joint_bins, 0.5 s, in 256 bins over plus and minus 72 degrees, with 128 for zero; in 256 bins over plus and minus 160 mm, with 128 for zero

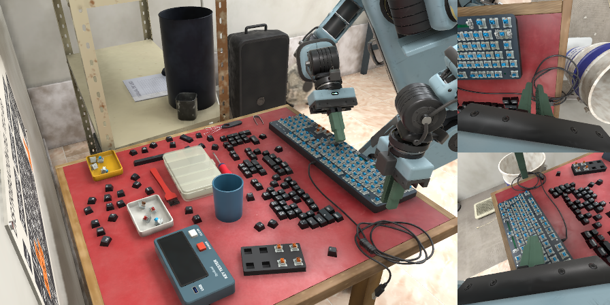R joints 67 -16 -84 94 50 -64 164, 192 306 824, -25 68 -69, 93 38 4, 0. L joints 92 138 -108 134 79 -49 19, 105 534 815, 5 -1 -100, -37 93 -3, 10. Torso joints 397. Base. Camera 304 1216 1346, 16 -83 -54, -99 -17 -2

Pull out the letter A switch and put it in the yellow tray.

128 128 128 128 128 128 128 0 128 128 128 128 128 128 128 23 128 179 69 142
